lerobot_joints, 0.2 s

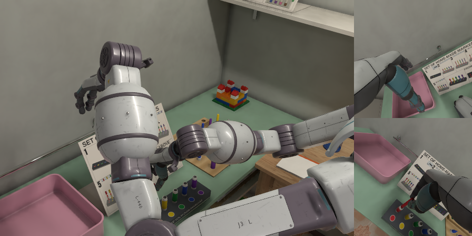R joints 57 5 -64 99 10 -93 59, 633 210 197, 2 0 -100, 99 12 2, 0, tips 22 42 153, 24 69 155, 9 55 79. L joints 67 44 -28 104 47 -96 29, 752 316 465, 0 0 -100, -100 0 0, 119, tips 22 14 152, 30 -130 154, 6 -130 154. Torso joints 541. Base. Camera 22 889 1050, 52 -67 -54, -77 -64 6
{"right_j1.pos": 57.4, "right_j2.pos": 5.2, "right_j3.pos": -63.6, "right_j4.pos": 98.9, "right_j5.pos": 9.8, "right_j6.pos": -93.0, "right_j7.pos": 59.0, "right_grip.pos": 0, "right_thumb_x.pos": 22.1, "right_thumb_y.pos": 41.6, "right_thumb_z.pos": 153.2, "right_index_x.pos": 24.4, "right_index_y.pos": 68.8, "right_index_z.pos": 155.1, "right_middle_x.pos": 9.1, "right_middle_y.pos": 55.5, "right_middle_z.pos": 79.0, "left_j1.pos": 67.0, "left_j2.pos": 43.9, "left_j3.pos": -27.8, "left_j4.pos": 103.5, "left_j5.pos": 46.7, "left_j6.pos": -96.4, "left_j7.pos": 29.4, "left_grip.pos": 100, "left_thumb_x.pos": 21.5, "left_thumb_y.pos": 13.6, "left_thumb_z.pos": 151.9, "left_index_x.pos": 29.9, "left_index_y.pos": -129.6, "left_index_z.pos": 153.6, "left_middle_x.pos": 5.8, "left_middle_y.pos": -130.1, "left_middle_z.pos": 154.5, "t1.pos": 540.8, "forward.pos": 0.0, "left.pos": 0.0, "turn_left.pos": 0.0}

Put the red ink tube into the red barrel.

{"right_j1.pos": 56.7, "right_j2.pos": 5.3, "right_j3.pos": -63.9, "right_j4.pos": 98.3, "right_j5.pos": 9.2, "right_j6.pos": -92.0, "right_j7.pos": 59.1, "right_grip.pos": 0, "right_thumb_x.pos": 24.1, "right_thumb_y.pos": 50.7, "right_thumb_z.pos": 150.9, "right_index_x.pos": 25.5, "right_index_y.pos": 59.8, "right_index_z.pos": 151.6, "right_middle_x.pos": 9.1, "right_middle_y.pos": 55.5, "right_middle_z.pos": 78.9, "left_j1.pos": 67.0, "left_j2.pos": 43.9, "left_j3.pos": -27.8, "left_j4.pos": 103.5, "left_j5.pos": 46.7, "left_j6.pos": -96.4, "left_j7.pos": 29.5, "left_grip.pos": 100, "left_thumb_x.pos": 21.5, "left_thumb_y.pos": 13.6, "left_thumb_z.pos": 151.9, "left_index_x.pos": 29.9, "left_index_y.pos": -129.6, "left_index_z.pos": 153.6, "left_middle_x.pos": 5.8, "left_middle_y.pos": -130.1, "left_middle_z.pos": 154.5, "t1.pos": 540.8, "forward.pos": 0.1, "left.pos": -0.1, "turn_left.pos": 0.0}
